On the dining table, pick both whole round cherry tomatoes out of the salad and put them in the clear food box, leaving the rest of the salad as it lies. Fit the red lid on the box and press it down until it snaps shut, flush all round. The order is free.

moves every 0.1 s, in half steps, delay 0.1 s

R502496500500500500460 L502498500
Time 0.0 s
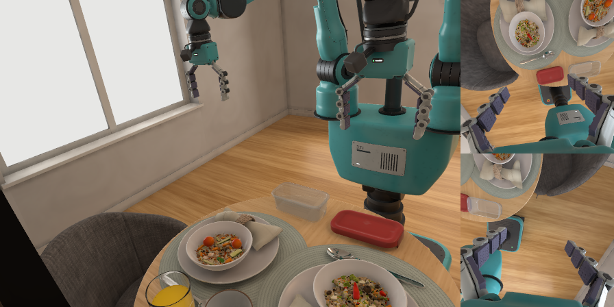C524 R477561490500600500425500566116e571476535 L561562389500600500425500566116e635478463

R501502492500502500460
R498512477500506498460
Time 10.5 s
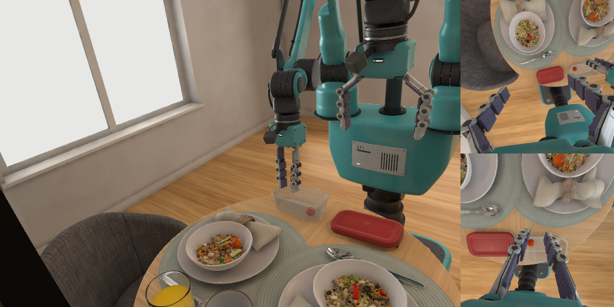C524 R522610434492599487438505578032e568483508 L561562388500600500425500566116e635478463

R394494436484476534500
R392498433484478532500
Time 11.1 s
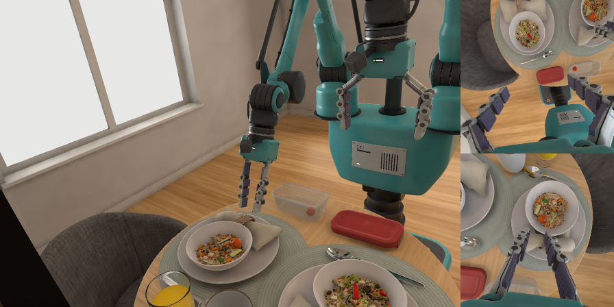C524 R496611417472592471423497564032e559490500 L561562389500600500425500566116e636478463

R469544478
R486532489
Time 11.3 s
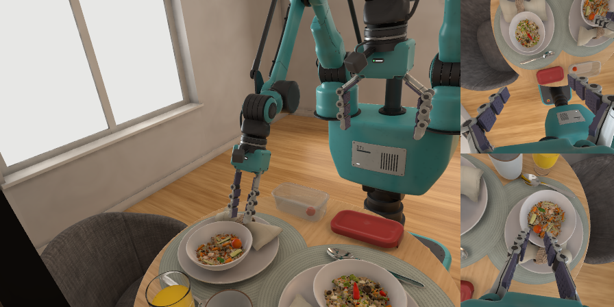C524 R490615413470590469422495562032e555495496 L561562389500600500425500566116e636478463

R495516495
hold
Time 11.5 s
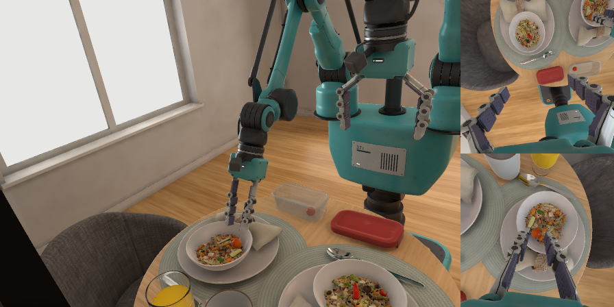C524 R488619412469590468422495562032e554497494 L561562389500600500425500566116e636478463

hold
hold
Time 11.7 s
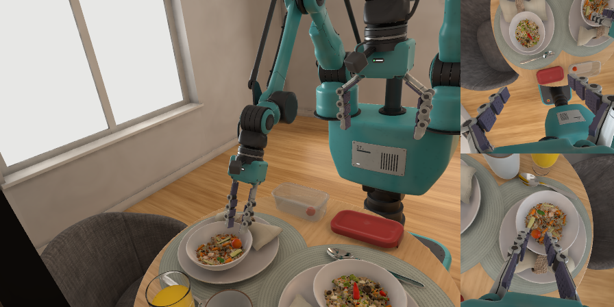C524 R488620411469590468422495562032e553498494 L561562389500600500425500566116e636478463

R498512498500502500500
R495528495
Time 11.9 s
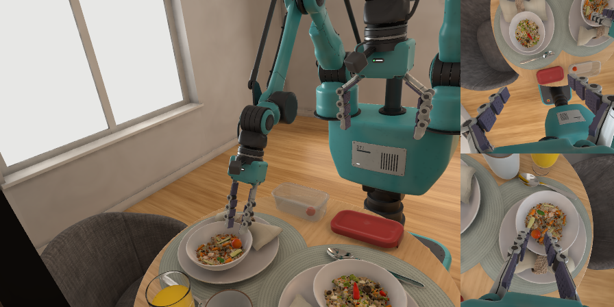C524 R488620411469590468422495562032e553498493 L561562389500600500425500566116e636478463

R491538492
R491536494500500498496
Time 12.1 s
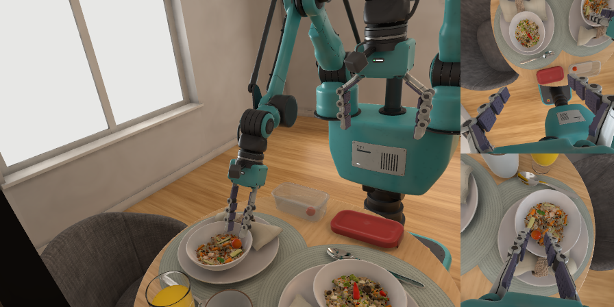C524 R488623411469590469422495563032e552500492 L561562389500600500425500566116e636478463

R492528497
R496520497
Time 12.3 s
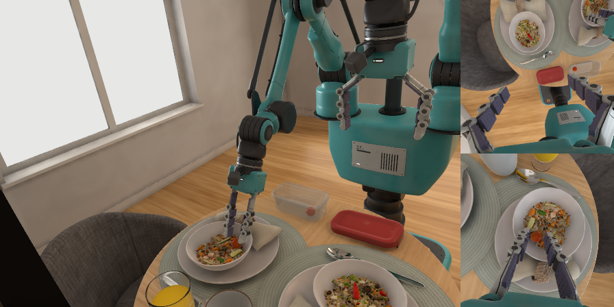C524 R487627410469590469422495563032e551502490 L561562388500600500425500566116e636478463

R498510498
R500506498
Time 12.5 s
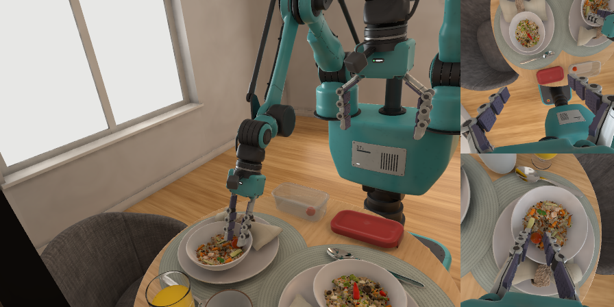C524 R486628410470590469422496563028e550504489 L561562389500600500425500566116e636478463

hold
hold
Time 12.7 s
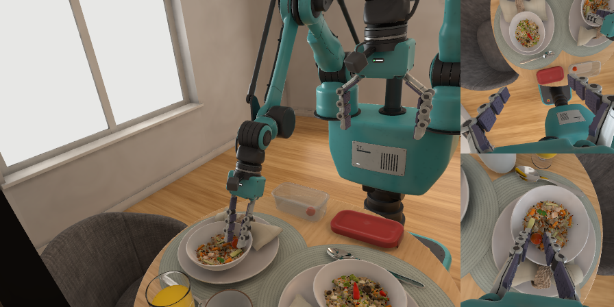C524 R486629409470590469422496563028e549505489 L561562389500600500425500566116e636478463

hold
R500496502500500502496
hold
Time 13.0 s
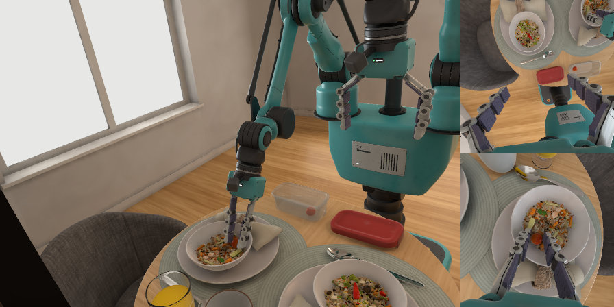C524 R486629409470590469422496563028e549505489 L561562389500600500425500566116e636478463

R502494502
R502490502
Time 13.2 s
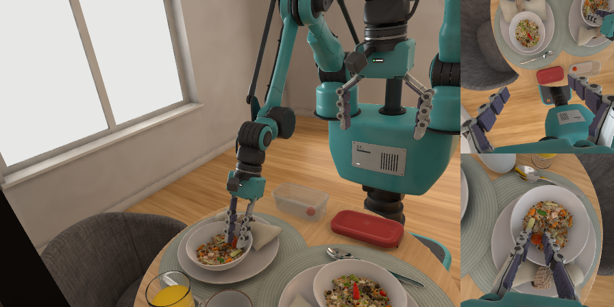C524 R486629410469590469422495563025e549505489 L561562389500600500425500566116e636478463

R502480502
R503468505
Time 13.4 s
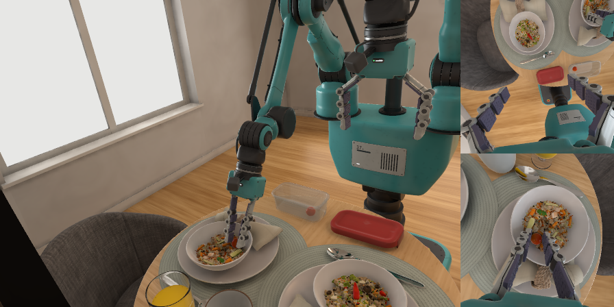C524 R486629410469590469422495563024e549505489 L561562389500600500425500566116e636478463

R507454507
R510444512
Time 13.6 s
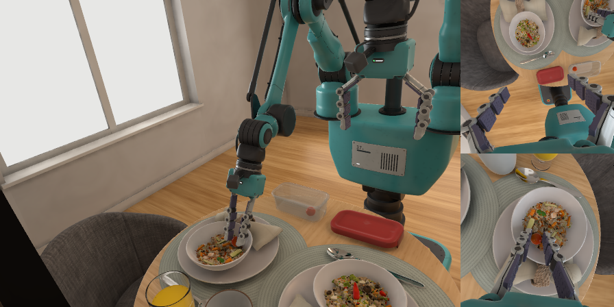C524 R486627410469590469422495563024e550503490 L561562389500600500425500566116e636478463

R514442515
R513448517
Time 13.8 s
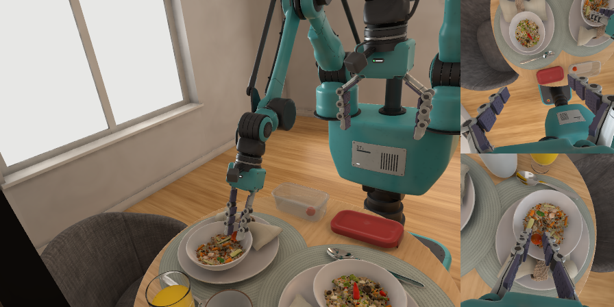C524 R487623410469590469422495563024e552500492 L561562389500600500425500566116e636478463

R512462514
R506478509
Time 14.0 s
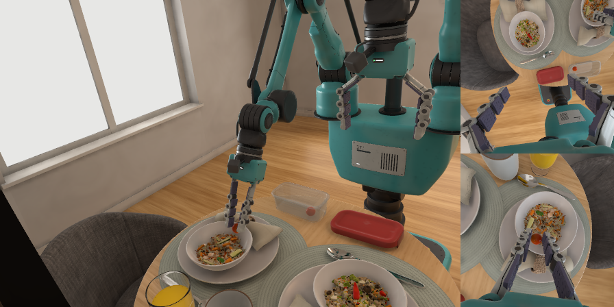C524 R488618412469590469422495563024e554497494 L561562389500600500425500566116e636478463

hold
hold
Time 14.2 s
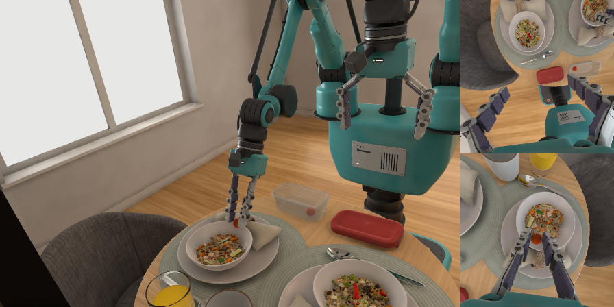C524 R489616413469590469422495563024e555495496 L561562389500600500425500566116e636478463

hold
R512490512500502498500
